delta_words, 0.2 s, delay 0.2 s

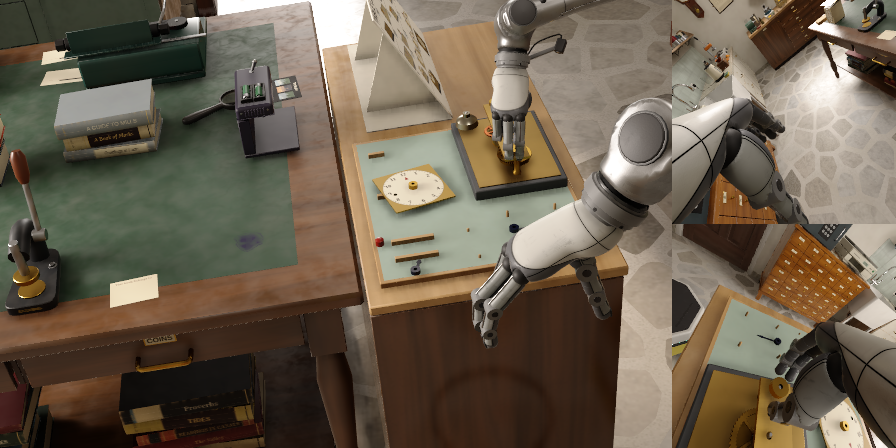R 210 1074 1607, -2 100 0, -27 0 -96, 35, tips 14 25 134, 25 76 135, 7 76 135, -11 44 71. L 128 738 783, 0 100 0, 100 0 9, 104, tips 9 10 133, 25 -112 135, 6 -113 135, -11 -113 131. Base. Camera 1172, -8 60 79, 99 13 0

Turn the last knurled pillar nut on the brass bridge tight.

R left 1 up 1 ccw 37 tipright 1t500500500i500500500r500500499 L near 1 tipaway 0 B500500500
